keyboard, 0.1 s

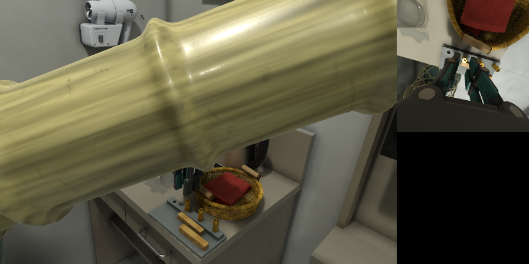R -6 422 605, -1 100 0, 71 1 -70, 22. Base. Camera 528, 2 42 91, 100 -5 0

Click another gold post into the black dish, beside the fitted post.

> d1 f5
